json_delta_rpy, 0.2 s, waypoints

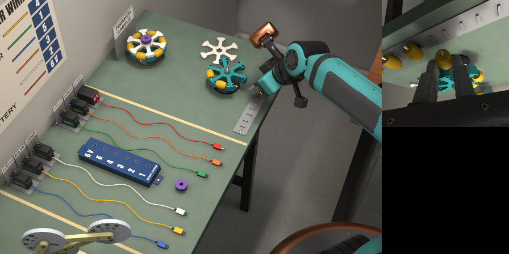R 485 -147 53, 57 -2 -82, 4 100 0, 20. Camera -41 738 1164, 41 -47 -78, -78 -63 -2

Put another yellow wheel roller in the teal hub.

{"arm": {"position": {"x": 6.6, "y": 1.8, "z": 9.5}, "rotation": {"roll": -0.3, "pitch": -0.3, "yaw": -16.8}, "grip": 0.00}}
